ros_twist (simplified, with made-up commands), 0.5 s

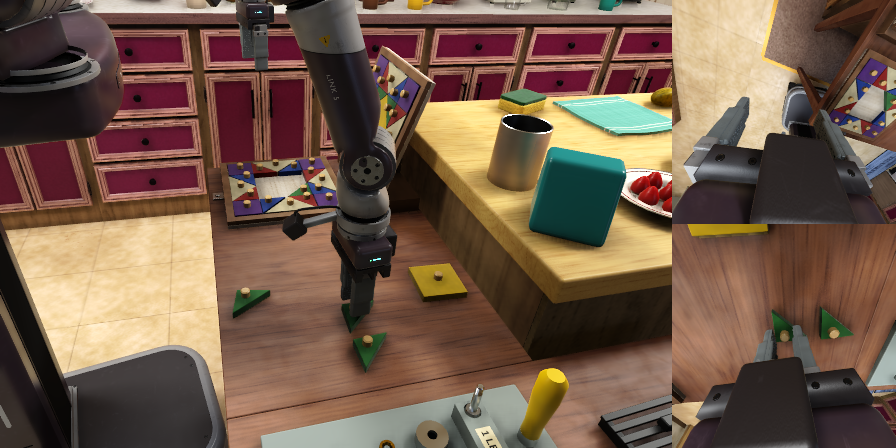R 393 -375 32, 0 0 -100, -9 -100 0, 26. L 450 282 196, 1 0 -100, 0 -100 0, 94. Base. Camera 132 -820 502, 37 74 -55, 91 -42 5

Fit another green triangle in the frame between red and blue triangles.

right_twist: {linear: {x: -0.001, y: 0.000, z: -0.006}, angular: {x: 0.00, y: 0.00, z: 0.00}}
right_gripper: {position: 0.026}
left_twist: {linear: {x: 0.000, y: 0.000, z: 0.000}, angular: {x: 0.00, y: 0.00, z: 0.00}}
left_gripper: {position: 0.094}
cmd_vel: {linear: {x: 0.000, y: 0.000}, angular: {z: 0.000}}
